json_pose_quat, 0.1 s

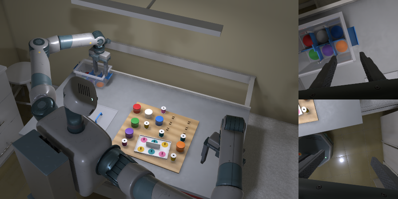R 334 -502 363, 0 0 -100, 0 -100 0, 128. L 634 492 131, 3 1 -100, 21 -98 -1, 63. Base. Camera -430 -724 1431, 57 44 -69, 64 -77 4
{"right": {"position": [0.334, -0.502, 0.363], "rotation": [0.000, -1.000, 0.000, 0.001], "gripper": 0.128}, "left": {"position": [0.634, 0.492, 0.131], "rotation": [0.005, -0.995, -0.103, -0.017], "gripper": 0.063}, "base": [0.000, 0.000, 0.000]}

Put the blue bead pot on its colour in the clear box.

{"left": {"position": [0.631, 0.416, 0.127], "rotation": [0.001, -0.998, -0.060, -0.025]}}
